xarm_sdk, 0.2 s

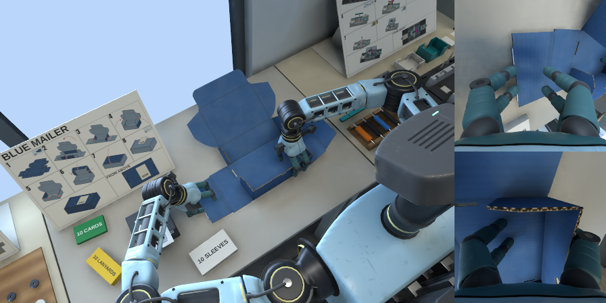R 397 -61 804, -17 -1 -98, -99 0 17, 67, tips 18 -43 130, 19 41 131, -19 42 131, -19 -37 131. L 436 254 807, 1 -48 -88, 1 -88 48, 38, tips 19 27 131, 19 -27 131, -19 -27 131, -19 28 131. Base. Camera 22 344 1752, 48 -22 -85, -51 -86 -6
right.set_servo_cartesian([396.9, -60.9, 803.6, 170.1, -0.6, -90.0])
right.set_gripper_position(513)
right.move_thumb(18.5, -42.7, 130.2)
right.move_index(18.6, 41.0, 130.7)
right.move_middle(-18.6, 41.5, 130.7)
right.move_ring(-18.6, -36.8, 130.5)
left.set_servo_cartesian([435.9, 253.7, 807.1, 151.3, -0.1, 1.0])
left.set_gripper_position(291)
left.move_thumb(18.5, 27.5, 130.8)
left.move_index(18.6, -27.0, 131.3)
left.move_middle(-18.6, -27.3, 131.0)
left.move_ring(-18.6, 28.0, 131.4)
base.move(0.0, 0.0, 0.0)

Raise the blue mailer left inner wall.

right.set_servo_cartesian([395.2, -61.0, 794.8, 168.0, -0.2, -90.1])
right.set_gripper_position(503)
right.move_thumb(18.6, -42.3, 131.2)
right.move_index(18.6, 39.2, 130.9)
right.move_middle(-18.6, 38.9, 130.8)
right.move_ring(-18.6, -40.8, 130.8)
left.set_servo_cartesian([436.5, 243.8, 805.5, 151.2, 0.1, 1.0])
left.set_gripper_position(300)
left.move_thumb(18.5, 27.8, 130.6)
left.move_index(18.6, -27.9, 131.6)
left.move_middle(-18.6, -28.6, 131.2)
